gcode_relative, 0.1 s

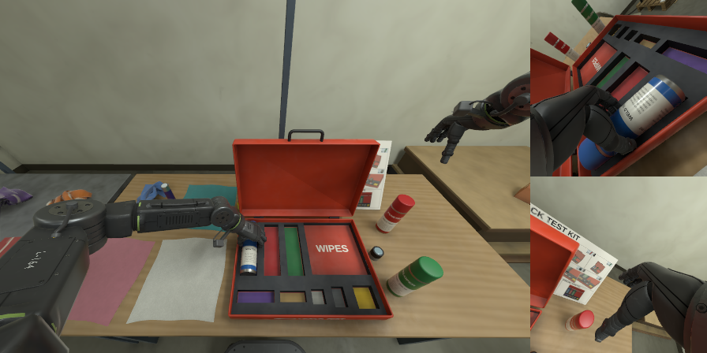R 517 -442 392, 0 0 -100, 95 -30 0, 81, tips 13 -10 103, 18 89 104, 3 90 105, -11 90 102, -24 88 86. L 430 51 42, 1 10 -99, 2 99 10, 55, tips 12 -5 105, 18 -73 105, 3 -73 105, -11 -73 102, -23 -75 91. Base. Head 0 43. Camera 137 -1 650, 73 0 -68, 0 -100 0

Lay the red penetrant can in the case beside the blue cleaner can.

T2 G91 G1 X0.1 Y0.1 Z5.7 A0.0 B0.0 C0.0 S54.6
